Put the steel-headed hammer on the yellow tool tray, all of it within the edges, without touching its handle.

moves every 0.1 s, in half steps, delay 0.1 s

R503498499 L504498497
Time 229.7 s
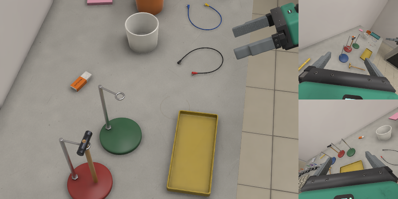C553 R537665408408539495513542590110e670687401 L477647282471548583592490538110e521679170

R501498498
R499498497 L501498498
R494498495501498498500
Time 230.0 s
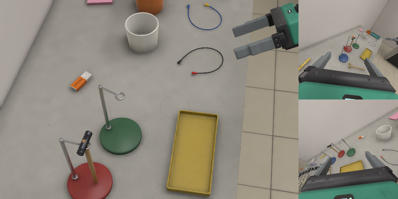C553 R537665408408539495513542590110e669687401 L477647282471548583592490538110e521679170

R488498492500498496500
R482498491500498496500
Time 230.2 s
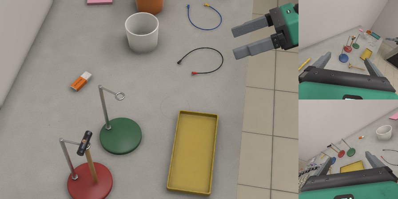C553 R537665407408539495513542590110e669687402 L477647282471548583592490538110e521679171

R476498489499498493500
R471496486500496491500
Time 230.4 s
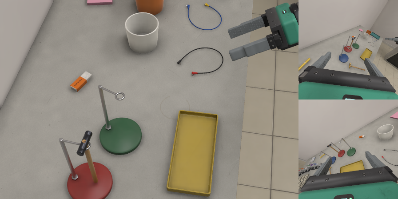C553 R534665407409541494513542590110e667685405 L477647283471548583592490538110e521679171

R466498484500496491500e463462545
R460500481501496489500e459456549
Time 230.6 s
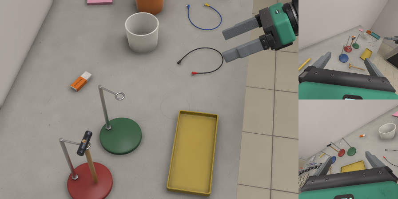C553 R531665405411544493513541590110e663682409 L477647283471548583592490538110e521679171

R457500478501498489500e447450550
R455500474503498488500e443450551
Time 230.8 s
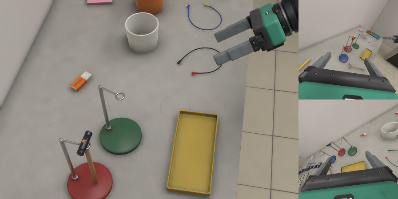C553 R526665404413548491513541590110e659677414 L477647283471548583592490538110e521679171

R453500473504498486500e432446550
R450500470504498486500e429440548
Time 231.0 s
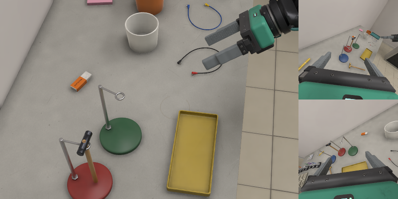C553 R521666401415552491514540591110e653672420 L477647283471548583592490538110e521679171

R447502466504498486500e423434546
R448502465506498487500
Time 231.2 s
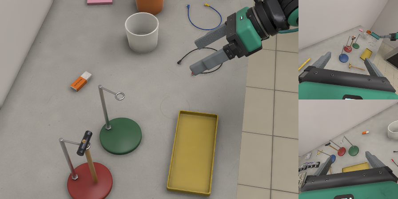C553 R515666398418556491516538591110e645666425 L477647283471548583592490538110e521679171

R447504462507500486500
R446504459509502486500
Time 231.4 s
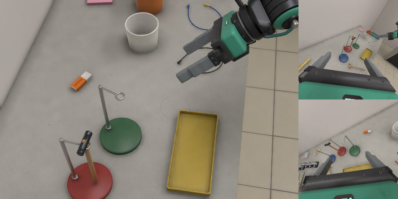C553 R509667395421561491517535592110e637659430 L476647283471548583592490538110e521679171

R447506457510502489500
R450506456511502490500
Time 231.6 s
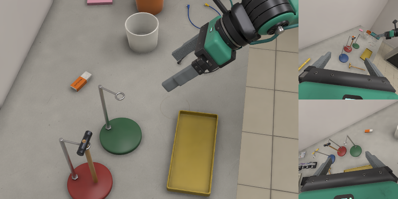C553 R503667391424565494520531593110e627651433 L477647283471548583592490538110e521679171

R451506455511502490500 L504498497
R454506452512502493500
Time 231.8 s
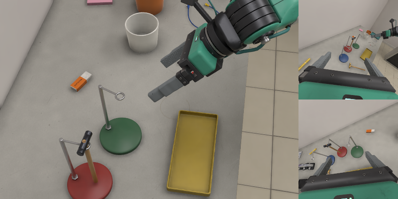C553 R497668386427569497521527594110e617643435 L476647283471548583592490538110e521679171

R456508453512504494500
R458508454512504497500
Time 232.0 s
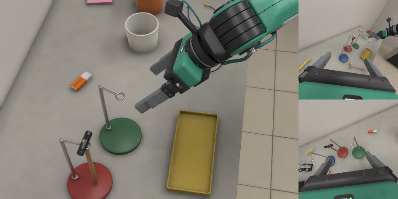C553 R491669382430571501523522595110e606635434 L477647282471548583592490538110e521679170

R460506453512502497500
R464506454512502497500e414438471
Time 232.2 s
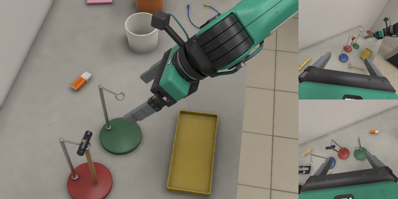C553 R486671377431572505525517595110e596628433 L477647282471548583592490538110e521679170

R468506456512502499500e421440467
R469504457511502501500e425446462
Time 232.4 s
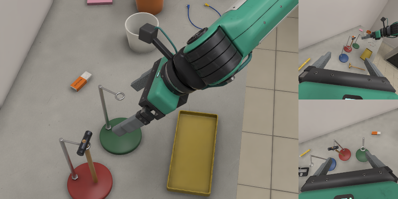C553 R482672372432573509526512596110e587622430 L477647282471548583592490538110e521679170

R472504460510502502500e435456465
R476502462509502504500e440462463
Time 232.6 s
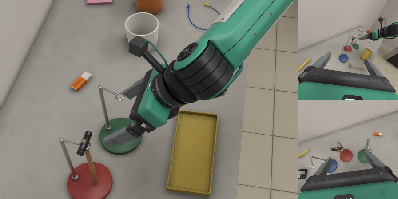C553 R478673367432572513527508596110e579616426 L477647282471548583592490538110e521679170

R480504466510500502500e447468466
R485502471508500502500e454474467
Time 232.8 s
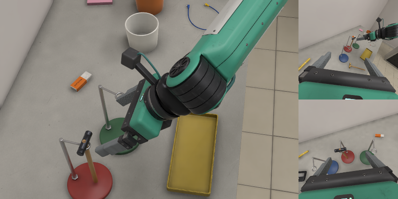C553 R475673364431571516527505596110e573611423 L477647282471548583592490538110e521679170

R488502474505500503500e463478471
R490500480505500504500e471484477
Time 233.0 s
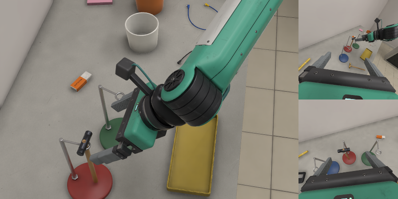C553 R473674360431570518527502596110e568608419 L477647282471548583592490538110e521679170

R494500484e476488480
R498500490502500501500
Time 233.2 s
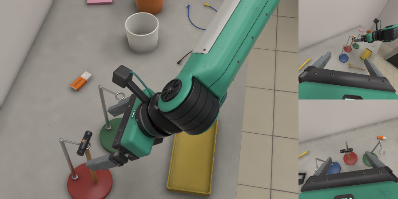C553 R471674358430569519527501596110e565606417 L477647282471548583592490538110e521679170

R500498496
hold
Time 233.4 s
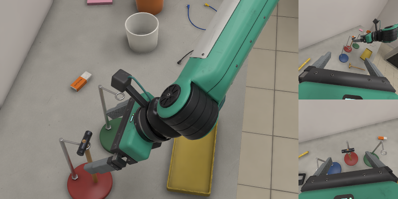C553 R471674357430568520527500596110e564605416 L477647282471548583592490538110e521679170

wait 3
R504496497
hold
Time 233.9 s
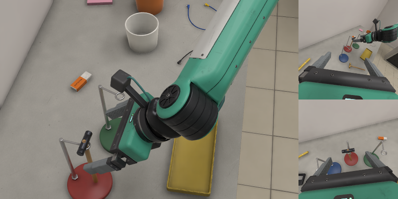C553 R471674357430568520527500596110e563605415 L477647282471548583592490538110e521679170

R504496497
hold
hold
